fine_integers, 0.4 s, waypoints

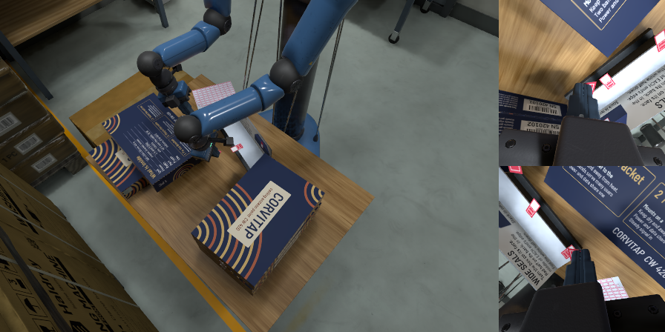R 405 -128 833, -16 36 -92, 54 -75 -39, 0. L 471 34 807, -33 1 -94, -90 -30 31, 0. Base. Camera 850 471 1694, -40 -31 -86, -59 80 -1
40456,-12762,83287,-26140,-8176,614,0,47066,3425,80703,23573,-17261,-4078,0,0,0,0

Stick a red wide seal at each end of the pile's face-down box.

45448,-23037,84193,-27887,-3377,-152,0,51375,783,82828,27164,-11234,-2433,0,0,-13,-2
